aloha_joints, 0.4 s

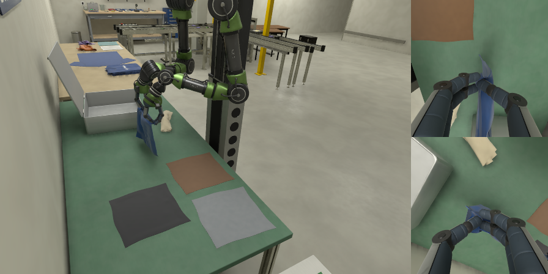R joints -36 -14 119 -41 -101 -101, 356 -107 215, 0 0 -100, -62 79 0, 0, tips 0 -5 141, 12 8 145, -12 7 145. L joints -31 -21 125 -17 -68 -153, 358 88 216, 0 0 -100, 99 -11 0, 0, tips 0 5 141, 12 -7 144, -12 -8 145. Torso joints 816. Base. Camera 687 1210 817, -42 -75 -51, -88 47 4
[-0.546, -0.369, 2.180, -0.302, -1.178, -2.677, 0.00, 0.000, 0.005, 0.141, 0.012, -0.007, 0.144, -0.012, -0.008, 0.145, -0.632, -0.239, 2.078, -0.712, -1.757, -1.771, 0.00, 0.000, -0.005, 0.141, 0.012, 0.008, 0.145, -0.012, 0.007, 0.145, 0.816, 0.000, 0.000, 0.000]

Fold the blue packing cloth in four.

[-0.521, -0.351, 2.074, -0.299, -1.086, -2.674, 0.00, 0.000, -0.007, 0.136, 0.012, 0.004, 0.139, -0.012, 0.003, 0.140, -0.605, -0.223, 1.972, -0.701, -1.670, -1.731, 0.00, 0.000, 0.007, 0.136, 0.012, -0.004, 0.140, -0.012, -0.005, 0.140, 0.816, 0.000, 0.000, 0.000]
